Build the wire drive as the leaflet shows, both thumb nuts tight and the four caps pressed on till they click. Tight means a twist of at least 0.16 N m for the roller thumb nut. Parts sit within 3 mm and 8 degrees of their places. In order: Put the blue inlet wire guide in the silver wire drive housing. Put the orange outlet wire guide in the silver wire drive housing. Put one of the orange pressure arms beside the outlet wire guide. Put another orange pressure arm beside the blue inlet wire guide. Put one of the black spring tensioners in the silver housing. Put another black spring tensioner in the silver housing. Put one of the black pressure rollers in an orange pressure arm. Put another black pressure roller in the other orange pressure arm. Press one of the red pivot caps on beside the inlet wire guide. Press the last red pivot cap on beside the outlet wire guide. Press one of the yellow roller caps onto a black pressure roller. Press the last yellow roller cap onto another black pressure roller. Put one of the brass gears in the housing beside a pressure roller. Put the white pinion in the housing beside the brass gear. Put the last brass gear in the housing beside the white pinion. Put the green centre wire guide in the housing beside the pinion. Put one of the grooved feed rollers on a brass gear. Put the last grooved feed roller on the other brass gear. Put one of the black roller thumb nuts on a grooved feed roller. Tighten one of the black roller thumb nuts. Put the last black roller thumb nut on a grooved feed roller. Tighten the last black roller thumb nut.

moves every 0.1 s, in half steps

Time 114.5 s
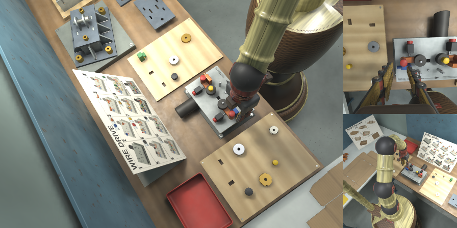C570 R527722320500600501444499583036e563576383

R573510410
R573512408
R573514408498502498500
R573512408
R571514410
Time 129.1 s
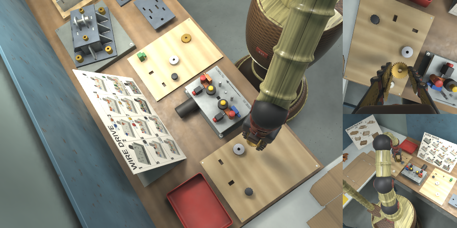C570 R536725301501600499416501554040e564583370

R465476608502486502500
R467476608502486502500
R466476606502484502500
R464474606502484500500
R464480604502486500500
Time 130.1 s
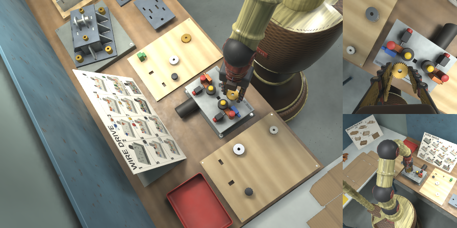C570 R523725340501600500407501538040e561574393

hold
R500496504
hold
hold
R500502502
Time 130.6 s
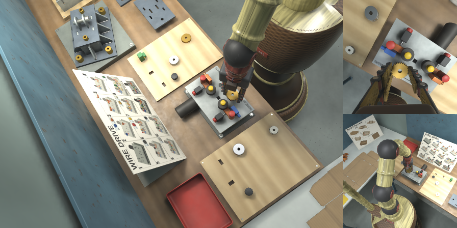C570 R523726341500600500407500538040e561574392

R500506502
R500508502
R500504502
R500506504
R500508504
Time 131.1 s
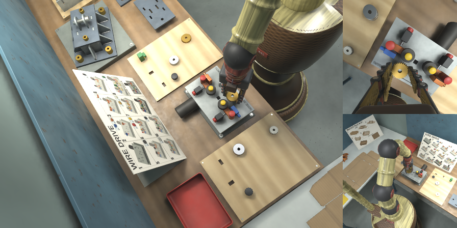C570 R523729341500600500407500538040e560575391

R500516504
R500522502
R500526502
R500528504
R500520504
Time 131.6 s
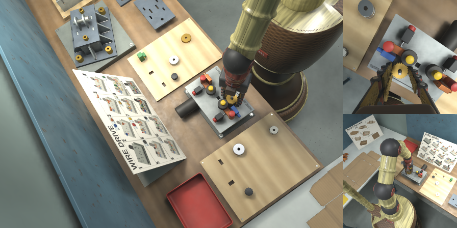C570 R522736340500600500407500538040e557578387

R500510504
R500502504
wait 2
R500500504500500500510
R500500504500500500507
hold
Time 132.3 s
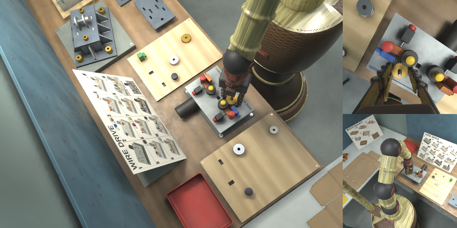C570 R522737340500600500407500538040e556579386

hold
hold
hold
hold
hold
R502488504
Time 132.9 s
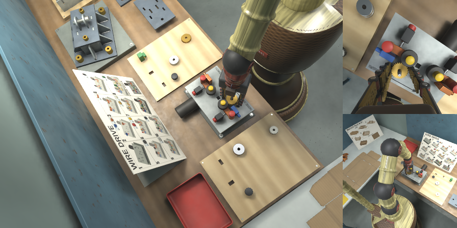C570 R522737340500600500407500538047e556579386

R502476504
R500450502
R504430498500498500500
R521418486500488500500
R541424472500478500500
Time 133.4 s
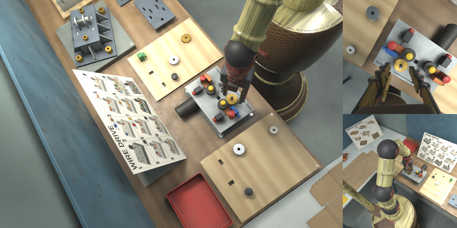C570 R523726340500600500407500537047e562573393

R560458456500468500500
R571498447500464498500
R575528442502460498500
R572538440500460498500
R575540442498460498500
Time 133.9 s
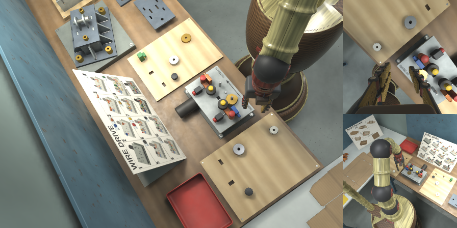C570 R541724326500600501400500504047e569574387

R575540444498460498500
R573540448498462498500
R564540453498466498500
R545534467498476498500
R524526483498486498500
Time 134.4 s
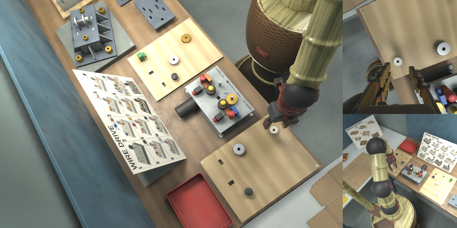C570 R558734313500600501403500475047e574580374

R510514495498494498500
hold
hold
hold
R500508502500504500500
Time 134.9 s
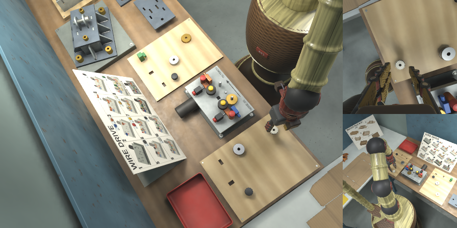C570 R559736312501600500404501472047e574582372

R500522502500508500500
R500540502500512500500
R500548502500516500500
R500542504500512500500
R500526502
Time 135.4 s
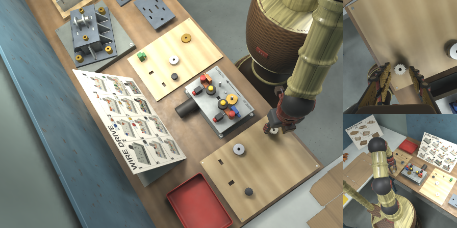C570 R559745312501600501402501481047e572587366

R500510504
hold
hold
R500498502500500500472
hold
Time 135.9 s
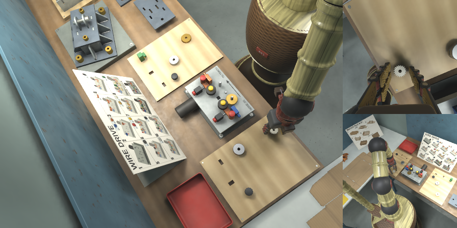C570 R559747312500600501402500482047e572588365

hold
hold
hold
hold
hold
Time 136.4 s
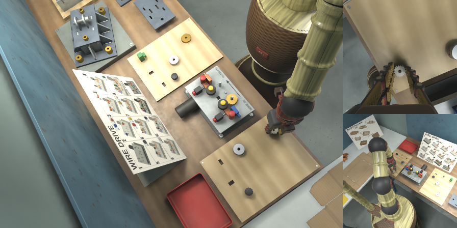C570 R559747312500600501402500482028e572588365

R502498504
hold
hold
hold
hold
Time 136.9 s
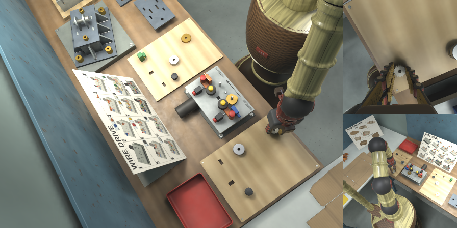C570 R559747312500600501402500482027e572588365

R500486502
R498470504
R495442507
R489422513500496500500
R474408525500490500500
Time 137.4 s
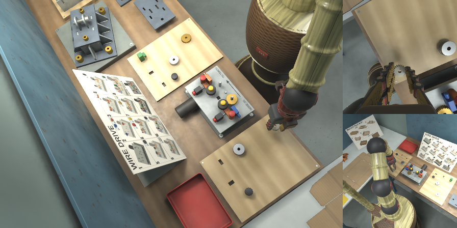C570 R557736314500600500402500480027e573582372

R458412538500484500500
R439430554500478500500
R426450564502472502500
R421466570502468502500
R419472573502468502500
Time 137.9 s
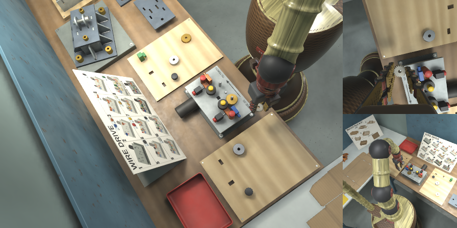C570 R541722328501600500409501459027e570573389

R419474575502468502500
R419478575502468502500
R419496573502468502500
R422518568502470502500
R441546552502478502500
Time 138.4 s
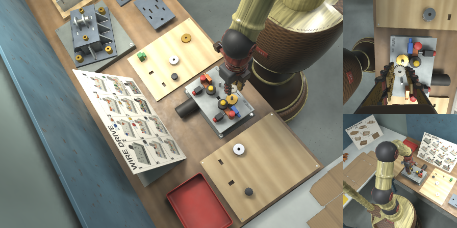C570 R522720343501600500422501438027e563571397

R463564534500486502500
R484560518
R495540509500496502500
R500516504
R500504504
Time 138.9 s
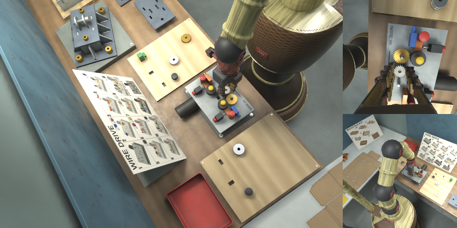C570 R518732348501600501427501432027e556576392

hold
hold
hold
hold
R500502502
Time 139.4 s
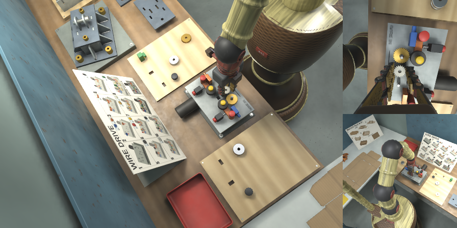C570 R517732348501600501426501432027e556577392

R500508502
R500510502
R500506502
R500506502
R500506502
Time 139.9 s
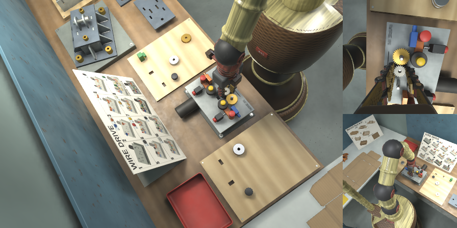C570 R517735347501600501426501432027e555578391

R500508502
R500508502
R500506504
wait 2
R500500504500500500510
R500500504500500500508
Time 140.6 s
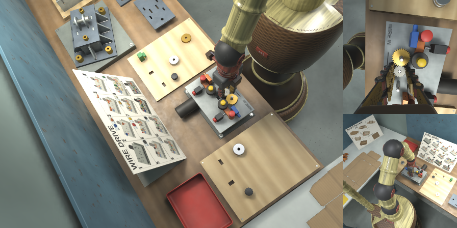C570 R517737347501600500426501432027e554579390

hold
hold
hold
R500500504
hold
hold
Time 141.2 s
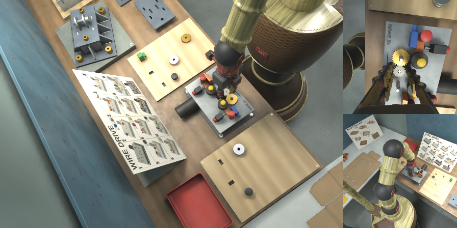C570 R517737347501600500426501432035e554579390

R500492504
R500480504
R500456504
R499436508500500500524
R490422525500498500500
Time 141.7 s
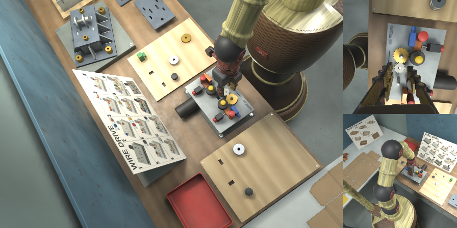C570 R517729348500600500426501432035e558575394

R477424547500494500500
R463450572500490500500
R453482589500488500500
R450504598502488500500
R450512600502488500500
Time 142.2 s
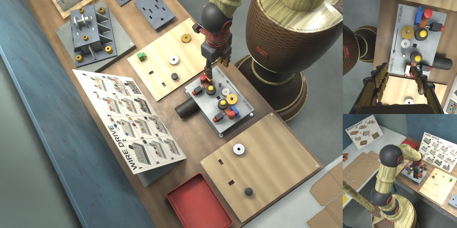C570 R509719363500600499432500427060e560570407

R450512600502486500500
R450510602502486502500
R450510602502486502500
R450512602502488502500
R450512600502488502500
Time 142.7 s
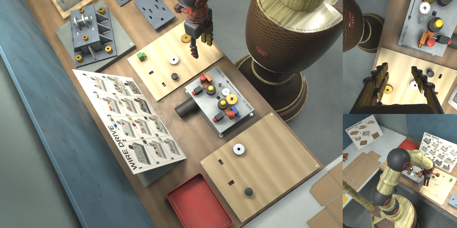C570 R496723387501600499441500419059e553571415

R450512600502486502500
R452514599504486502500
R454518597504488502500
R460532580502490502500
R470548561502492502500
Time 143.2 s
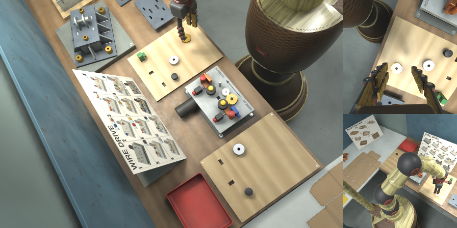C570 R482728413501600499451500413059e543574423

R484548536502494502500
R495536515
R502516504
hold
Re483498496
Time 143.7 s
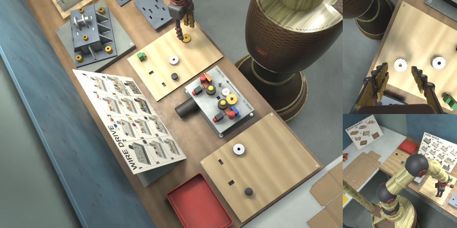C570 R480736417500600500453500412059e537579424

R502498500
hold
R502500500
R504508500500502500500
R502518500
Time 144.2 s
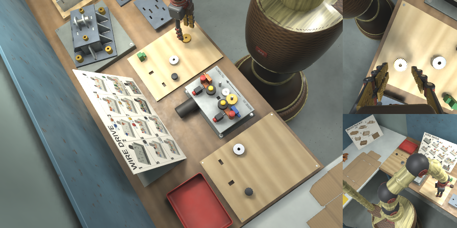C570 R480737417500600500453500412059e535579424

R500536500500504500500
R500548498500506500500
R502544498
R502528500500502502500
R504510502
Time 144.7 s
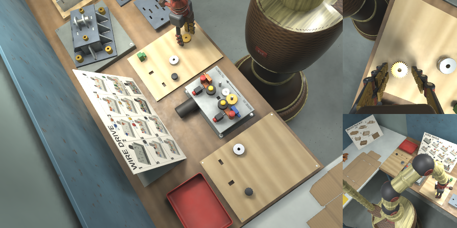C570 R479747417501600500450501413059e528585423

hold
R504496500
R502496500500500500472
hold
R502498500
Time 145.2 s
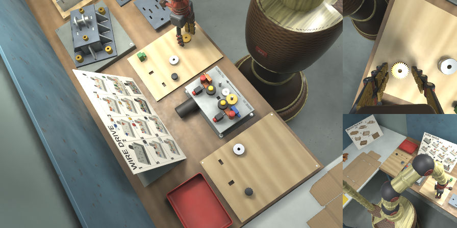C570 R480747417500600500450500414059e528585423

hold
hold
hold
hold
hold
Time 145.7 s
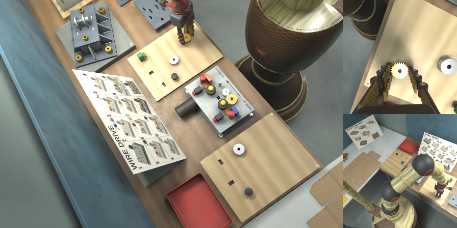C570 R480747417500600500450500414040e528585423

hold
hold
hold
hold
R502484500
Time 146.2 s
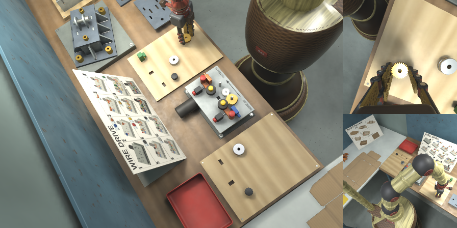C570 R480747417500600500450500414040e528585423

R504468496
R510442481500498500500
R522426464500494500500
R534428438500488500500
R546446417500484500500
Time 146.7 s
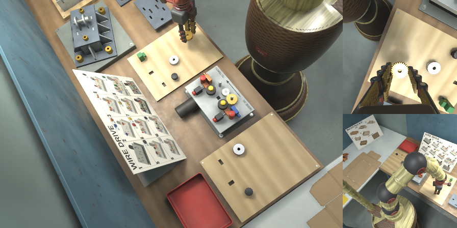C570 R483734410500600500453500412040e539577420

R550460402500484498500
R552466400498482498500
R552468400498482498500
R554470402498482498500
R552468400498484498500
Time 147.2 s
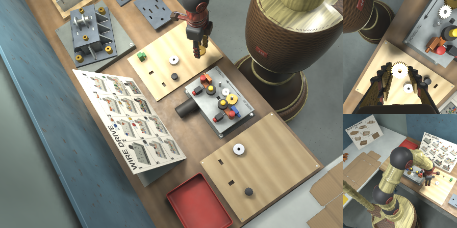C570 R495727388499600502466501406040e552572411

R552468400498482498500
R552468400498482498500
R552472402498482498500
R547494413496484498500
R539516426496488498500
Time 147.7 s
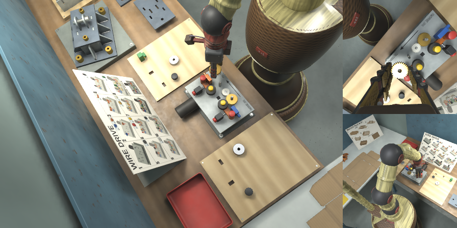C570 R508720363499600502481502402040e560570404

R524530455498492498500
R508528481
R502518500
R500504504
hold
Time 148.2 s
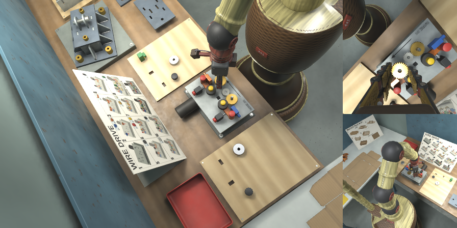C570 R512726355500600501485501401040e557573399

hold
hold
hold
hold
R498498502
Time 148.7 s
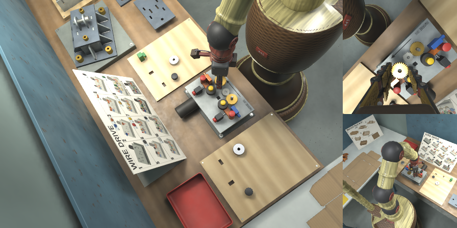C570 R512726355500600501485501401040e557573399

hold
R500496502
hold
hold
R500502502
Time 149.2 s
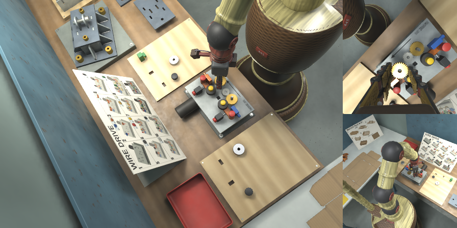C570 R512726355500600501485501401040e557573399

R500508502
R500508502
R500504502
R500504504
R500508504
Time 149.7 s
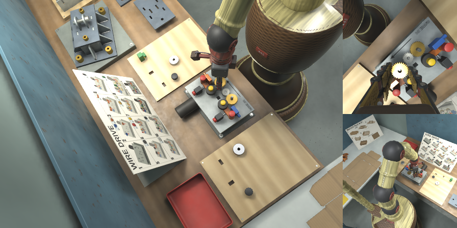C570 R512729355500600501485501401040e556574397

R500516504
R500524502
R500528502
R500526502
R500518502498500500500
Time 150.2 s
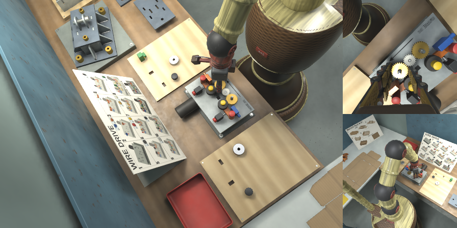C570 R512736355500600501485501401040e552577394

R500510502
hold
hold
R500500502500500500510
R500500502500500500507
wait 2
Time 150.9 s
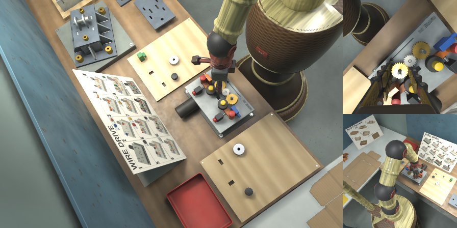C570 R512737355500600500485500401041e551578393

hold
hold
hold
hold
R500490504
R500476504
